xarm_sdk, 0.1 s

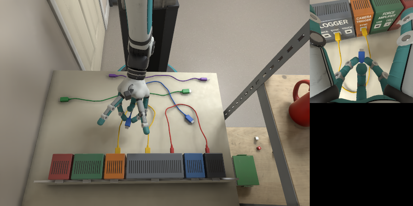R 510 -176 94, 64 -28 -72, -77 -32 -56, 91, tips 0 -125 123, 112 -36 129, 11 11 145, 13 -17 93, -12 -7 145. Base. Camera 768 -174 756, -41 13 -90, 19 98 6
arm.set_servo_cartesian([509.7, -176.2, 93.8, -142.0, -24.6, -85.5])
arm.set_gripper_position(490)
arm.move_thumb(0.0, -124.7, 122.8)
arm.move_index(111.6, -36.0, 129.3)
arm.move_middle(10.7, 10.7, 145.4)
arm.move_ring(12.7, -16.8, 93.3)
arm.move_little(-12.3, -6.6, 144.9)
base.move(0.0, 0.0, 0.0)

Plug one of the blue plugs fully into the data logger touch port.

arm.set_servo_cartesian([543.2, -166.0, 82.0, -141.7, -24.2, -77.1])
arm.set_gripper_position(411)
arm.move_thumb(0.0, -124.2, 122.4)
arm.move_index(111.6, -35.9, 129.4)
arm.move_middle(0.5, 1.9, 137.7)
arm.move_ring(12.6, -16.7, 93.2)
arm.move_little(-0.4, 0.2, 137.2)
base.move(0.2, 0.0, 0.0)
